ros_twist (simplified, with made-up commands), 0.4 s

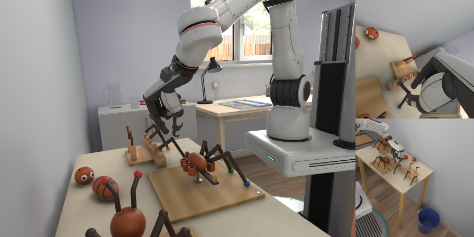R 534 150 827, -18 -24 -95, 70 -71 5, 7, tips 21 46 176, 22 86 178, 9 62 106, -14 57 94, -30 55 85. Base. Camera 582 763 992, -12 -97 -21, -99 13 -5

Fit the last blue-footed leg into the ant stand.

twist: {linear: {x: 0.025, y: -0.003, z: 0.015}, angular: {x: 0.22, y: -0.27, z: -0.58}}
gripper: {position: 0.007}
thumb: {thumb_x: 0.000, thumb_y: 0.000, thumb_z: 0.000}
index: {index_x: 0.000, index_y: 0.000, index_z: 0.000}
middle: {middle_x: 0.000, middle_y: 0.000, middle_z: 0.000}
ring: {ring_x: 0.000, ring_y: 0.000, ring_z: 0.000}
little: {little_x: 0.000, little_y: 0.000, little_z: 0.000}
cmd_vel: {linear: {x: 0.000, y: 0.000}, angular: {z: 0.000}}
